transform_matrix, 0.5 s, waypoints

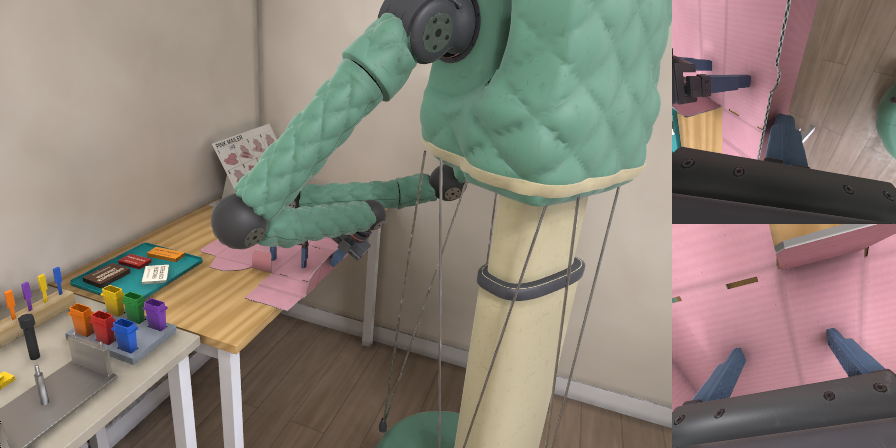R 550 287 15, 0 0 -100, 85 53 0, 100. L 400 212 57, 45 27 -85, -72 -45 -53, 0. Base. Camera -789 1015 798, 76 -52 -39, -55 -84 3
right matrix: -0.531 0.847 -0.001 0.550 0.847 0.531 0.000 0.287 0.001 0.000 -1.000 0.015; gripper: 0.100
left matrix: 0.524 -0.724 0.449 0.400 -0.852 -0.447 0.274 0.212 0.002 -0.526 -0.851 0.057; gripper: 0.000
base: 0.000 0.000 0.000

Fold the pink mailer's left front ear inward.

right matrix: -0.532 0.847 -0.006 0.549 0.847 0.532 -0.002 0.286 0.001 -0.006 -1.000 0.009
left matrix: 0.524 -0.713 0.466 0.344 -0.852 -0.439 0.286 0.240 0.001 -0.546 -0.838 0.025; gripper: 0.038
